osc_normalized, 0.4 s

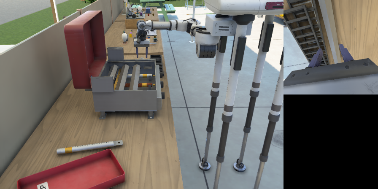R 630 -341 116, 1 -1 -100, 100 2 1, 56. Base. Camera 545 1379 674, 5 -89 -45, -100 -4 -3

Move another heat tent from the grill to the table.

[-0.171, 0.411, 0.376, 0.000, 0.000, 0.000, 0.04, 0.000, 0.000, 0.000]
